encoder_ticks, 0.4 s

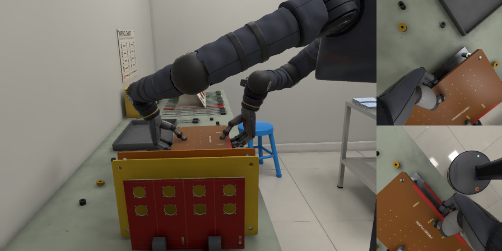R joints 49 -3 -91 98 31 -91 -132, 376 171 98, 59 57 -57, -30 -51 -81, 7, tips 15 32 123, 20 55 125, 5 53 125, -12 52 122, -27 51 108. L joints 58 47 -72 67 97 -83 50, 495 264 98, -65 -59 -47, -46 -19 87, 5, tips 15 -34 124, 21 -56 125, 2 -52 125, -13 -52 122, -28 -56 109. Torso joints 764. Base. Camera -166 980 448, 63 -72 -29, -76 -65 -5
2604,2009,1012,3164,2402,1016,545,7,15,32,123,20,55,125,5,53,125,-12,52,122,-27,51,108,2704,2579,1225,2812,3157,1100,2620,5,15,-34,124,21,-56,125,2,-52,125,-13,-52,122,-28,-56,109,764,0,0,2048

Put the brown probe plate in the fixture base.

2604,2004,1015,3151,2415,1014,537,0,16,70,105,19,30,112,5,43,119,-11,42,116,-27,51,108,2698,2583,1219,2831,3135,1123,2635,0,21,-78,99,19,-32,113,4,-42,119,-12,-46,119,-28,-54,109,764,0,0,2048
